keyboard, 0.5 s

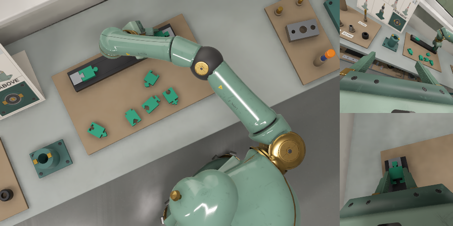R -57 1303 407, 60 74 31, 45 0 -89, 36. L -319 1131 -217, -27 55 79, 83 -27 48, 110. Base. Camera 1363, -1 99 12, 100 1 0

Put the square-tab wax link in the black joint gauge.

R> f10 e1 x10
